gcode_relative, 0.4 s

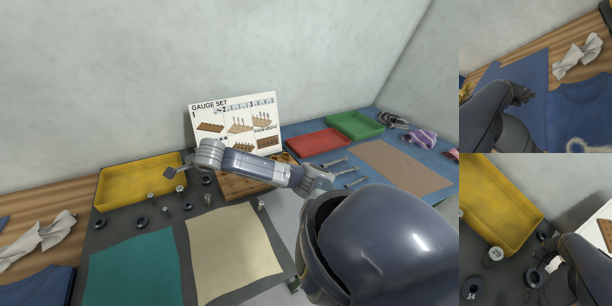R 517 -184 108, 4 -1 -100, 100 -7 4, 31, tips 15 24 124, 24 70 125, 6 70 125, -10 40 66, -21 39 60. L 372 442 222, 0 0 -100, -98 -21 0, 96, tips 15 12 123, 21 -106 124, 4 -106 125, -13 -107 122, -28 -104 102. Base. Head -34 41. Camera 102 -46 601, 62 -42 -66, -56 -83 0

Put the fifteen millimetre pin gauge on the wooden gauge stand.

T1 G91 G1 X-10.7 Y63.8 Z0.9 A0.0 B1.4 C4.4 S31.0
